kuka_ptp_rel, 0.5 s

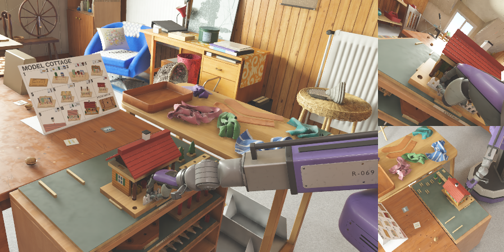R joints -51 70 84 -46 -27 64, 520 503 46, 22 18 -96, 89 36 27, 1, tips 18 55 115, 24 70 123, 7 70 124, -8 31 79, -18 32 70. Torso joints 653. Base. Camera -225 813 692, 80 -42 -43, -42 -90 10

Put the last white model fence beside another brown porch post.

PTP_REL {A1 -0.06, A2 -0.15, A3 1.0, A4 -0.29, A5 -0.13, A6 0.16}
GRIP(0.0)
SET_thumb({thumb_x -1.1, thumb_y -3.5, thumb_z 2.4})
SET_middle({middle_x 0.3, middle_y 1.4, middle_z 0.9})
